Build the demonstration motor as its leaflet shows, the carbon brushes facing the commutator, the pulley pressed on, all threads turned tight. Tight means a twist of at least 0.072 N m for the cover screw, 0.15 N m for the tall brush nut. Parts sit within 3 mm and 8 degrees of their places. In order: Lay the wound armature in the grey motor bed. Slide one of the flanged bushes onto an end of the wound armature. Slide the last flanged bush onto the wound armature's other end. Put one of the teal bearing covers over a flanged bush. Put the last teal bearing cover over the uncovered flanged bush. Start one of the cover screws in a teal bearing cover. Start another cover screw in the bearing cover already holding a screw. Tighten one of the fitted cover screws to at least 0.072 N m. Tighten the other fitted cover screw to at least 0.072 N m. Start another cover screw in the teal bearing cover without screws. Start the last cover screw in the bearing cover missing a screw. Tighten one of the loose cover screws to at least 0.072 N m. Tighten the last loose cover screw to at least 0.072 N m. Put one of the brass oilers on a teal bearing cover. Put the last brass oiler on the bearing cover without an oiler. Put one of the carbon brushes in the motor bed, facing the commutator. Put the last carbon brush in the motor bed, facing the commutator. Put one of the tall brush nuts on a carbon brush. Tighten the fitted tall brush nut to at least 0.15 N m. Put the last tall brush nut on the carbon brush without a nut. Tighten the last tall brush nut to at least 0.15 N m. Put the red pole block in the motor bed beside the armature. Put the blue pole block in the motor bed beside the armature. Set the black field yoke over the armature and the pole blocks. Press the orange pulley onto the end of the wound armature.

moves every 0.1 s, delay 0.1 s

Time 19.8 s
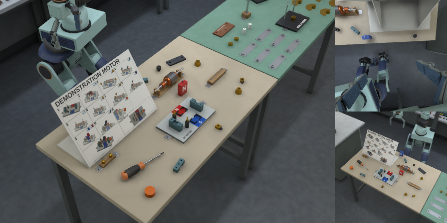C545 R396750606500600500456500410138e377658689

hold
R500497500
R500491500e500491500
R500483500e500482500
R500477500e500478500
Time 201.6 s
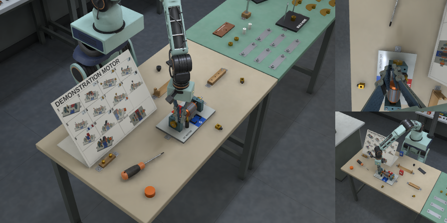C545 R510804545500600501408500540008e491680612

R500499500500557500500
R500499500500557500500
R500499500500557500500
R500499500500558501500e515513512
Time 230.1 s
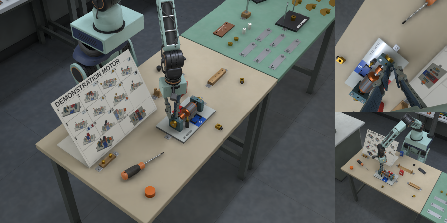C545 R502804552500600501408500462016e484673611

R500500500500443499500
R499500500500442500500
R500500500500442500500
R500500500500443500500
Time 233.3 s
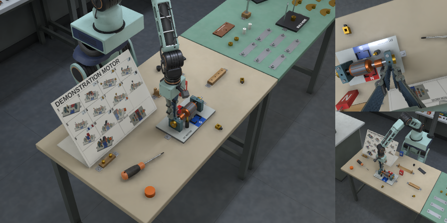C545 R502804552500600501429500429008e481672609

R500500501501557500500
R501500501501558500500
R501500501500557501500
R501500501500557501500
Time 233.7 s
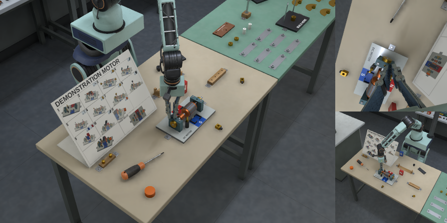C545 R502804552500600501401500510008e489675614

R501500501500557500500
R501500501500558500500e518513513
R502500501500557500500
R502500501500557501500
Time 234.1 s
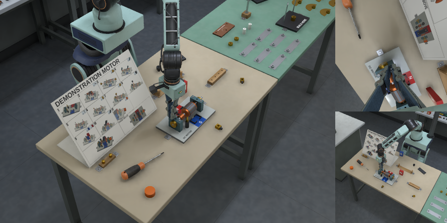C545 R502804552500600501444499583008e496679619

R502500501500557501500
R502500500500558500500
R502500500500557500500
R502500500500553500500e513515510
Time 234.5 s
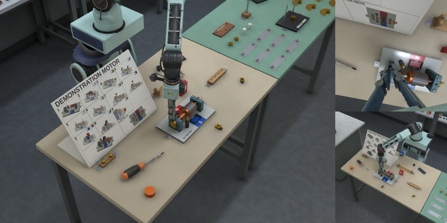C545 R502804552500600501529499596008e502685624

R502500500500533500500
hold
R502500500500501500500
hold
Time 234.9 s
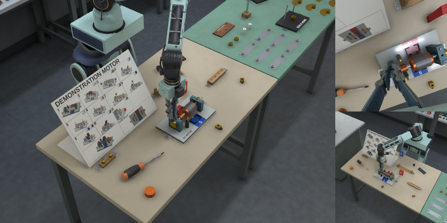C545 R502804552500600501573499569008e506689626

R502500500500497500510
R502499500500488500508
R501499500500475500500
R499500499500460500500
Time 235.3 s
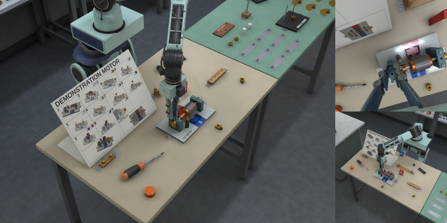C545 R503804552500600501559499581016e505688626

R499500500500448499500
R500500500500444499500
R500500500500443500500e488489491
R500500500500441500500
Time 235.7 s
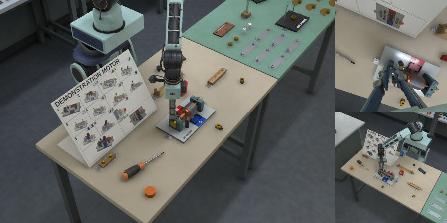C545 R502804552500600501491499600016e500683622

R500500500500442500500
R499500500500442500500
R500500500500442500500
R500500500500443500500e485491489
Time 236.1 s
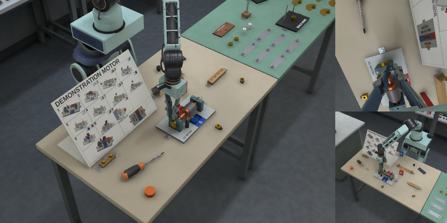C545 R502804552500600501417499556016e494677618

R500500500501443500500
R499500500501443500500
R500500500500443499500
R500500500500442499500
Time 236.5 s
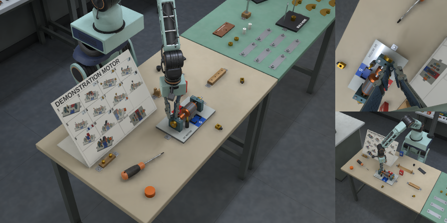C545 R502804552500600501404500472016e487674613

R500500500500442500500e485495489
R500500500500443500500
R500500500501442500500
R499500500501443500500
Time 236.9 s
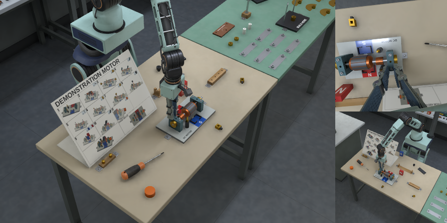C545 R502804552500600501461501408016e479671608

R500500500500443499500
R500500500500443499500e485498490
R500500500500443500500
R500501500500442500500
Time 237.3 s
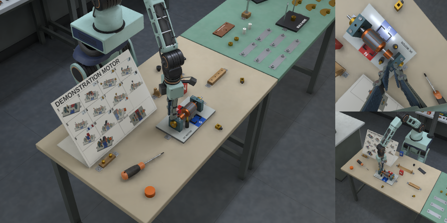C545 R502804552500600501546501411016e472670603

R500500500500442500500
R500500500501443500500
R500501500501443499500
R499501500500442499500
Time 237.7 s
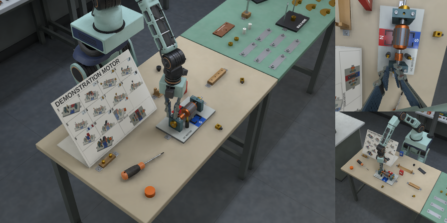C545 R503804552499600501598501479016e464670597

R499502501500446499500
R501502501500467500500
R500502500500489500500
R500502501
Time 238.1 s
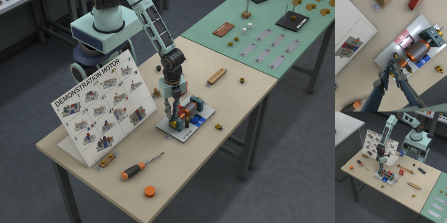C545 R502804552500600500591500541016e458671593

hold
R500502501501503500485
R500501501501513501500
R499501501500525501500e511498507
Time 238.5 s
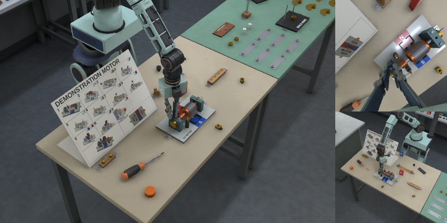C545 R502804552500600501592500538009e457671593

R500500501500541500500
R500500501500552500500
R500500501500558501500
R501500501500559501500
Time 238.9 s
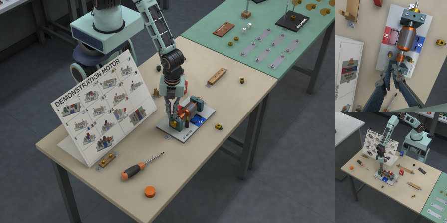C545 R502804552500600501597500474008e462670596

R501500501500557501500e520500513
R501500501500558500500
R501500501500557500500
R501500501500558501500
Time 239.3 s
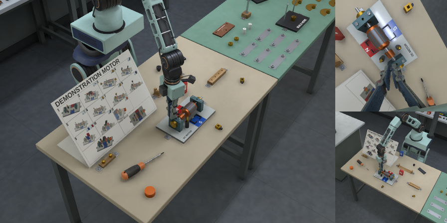C545 R502804552500600501541500409008e470670601

R501500501501557501500e521503513
R501500501500558500500
R501500501500557500500
R501500501500557501500
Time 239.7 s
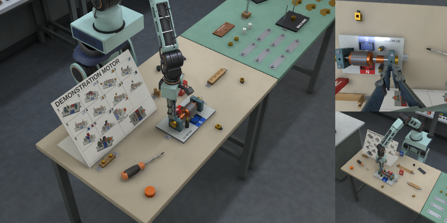C545 R502804552500600501455501411008e478671607

R501500501500557501500
R501500501500556500500
R501500500500558500500
R501500500500558500500e519510513
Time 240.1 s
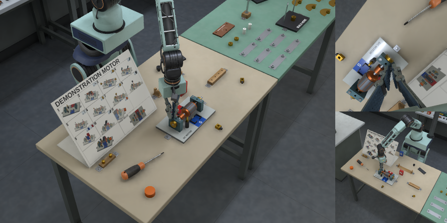C545 R502804552500600501403500477008e485673612

R501500500500558500500
R501500501500558501500
R501500501500557501500
R501500500500557500500
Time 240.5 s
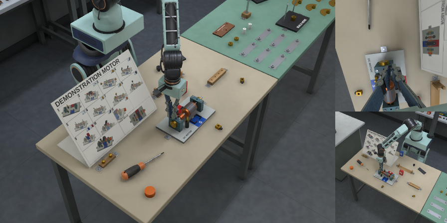C545 R502804552500600501421499561008e493677617

R501500500500557500500
R501500500500557500500e517514512
R501500500500557501500
R501500500500557501500
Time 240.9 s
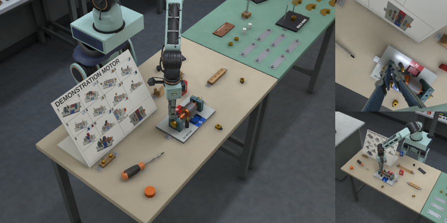C545 R502804552500600501496499600008e499682622

R501500500500558500500
R501500500500555500500
R501500501500534500500
R501500501500512500500
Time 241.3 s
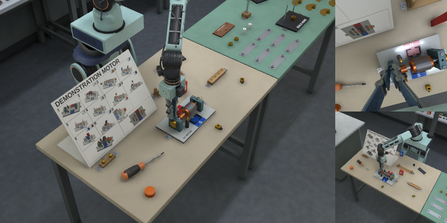C545 R502804552500600501570499572008e505688626

hold
hold
R501499500500487500510e499499500
R501499501500473500508
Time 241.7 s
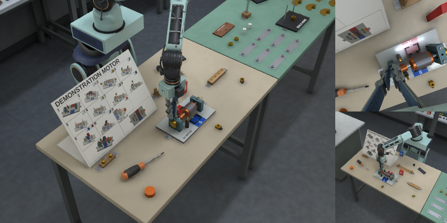C545 R502804552500600501568499573009e505688626

R500499501500459500500
R499499500500449500500
R499500499500444500500
R500500499500445500500e488489491
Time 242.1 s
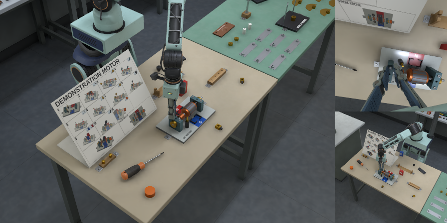C545 R502804552500600501513499599016e502684624

R500500500500444500500
R500500501500443500500
R499499500500443500500
R499500500501444500500
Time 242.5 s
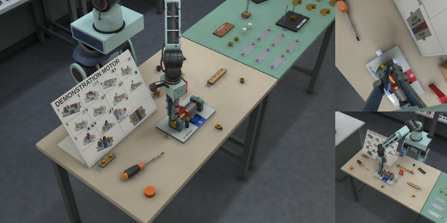C545 R502804552500600500434500575016e496679620

R500500500501444500500e486492489
R500500499500444499500
R500500500500444499500
R500500500500444500500
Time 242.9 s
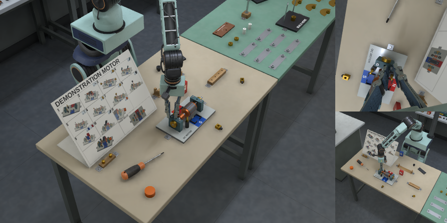C545 R502804552500600501400500499016e489675615

R500500500500444500500
R500500500500444500500
R499500500500444500500
R500500500501444500500e486496490
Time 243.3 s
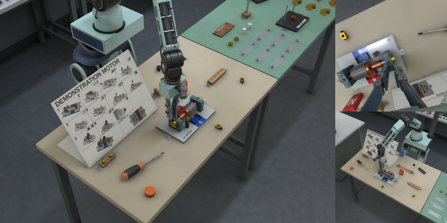C545 R502804552500600500445500416016e479671608

R500500500501445500500
R500500501500444500500
R500500500500444499500
R500500500500443499500
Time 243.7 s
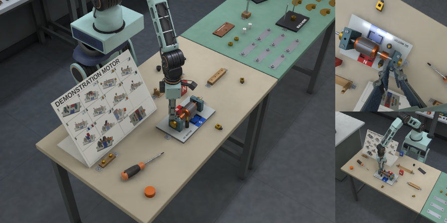C545 R502804552499600501517501401016e475670605

R500500500500444500500
R500500501500445500500
R500501500501444500500e485501489
R499502500501447500500
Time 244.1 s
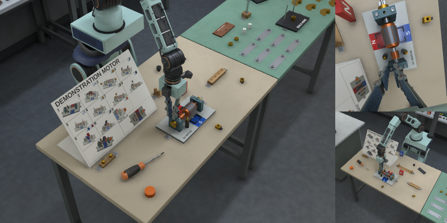C545 R502804552499600501586501449016e467670600

R500502500500468499500
hold
R500501501500499500500
hold
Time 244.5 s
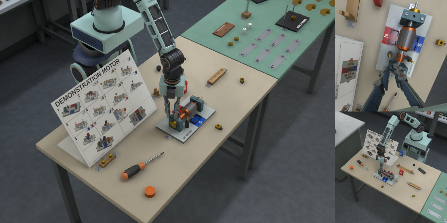C545 R502804552500600500599500486016e463670597

R500501501501503500484
R500501501501512500500
R500501500500524501500
R500500500500539501500
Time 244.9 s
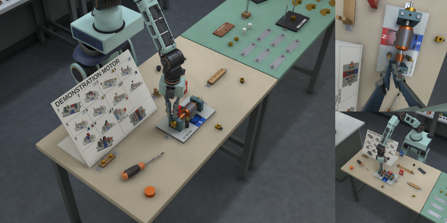C545 R502804552500600501596500473009e463670597

R500500500500551500500
R500500500500555500500
R500500500500555501500e520501513
R500500500500556501500
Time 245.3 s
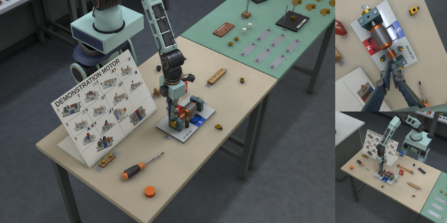C545 R502804552500600501551501414008e469670601

R500500500500557501500
R500500501500555501500
R500500501500553501500
R500500501500540501500
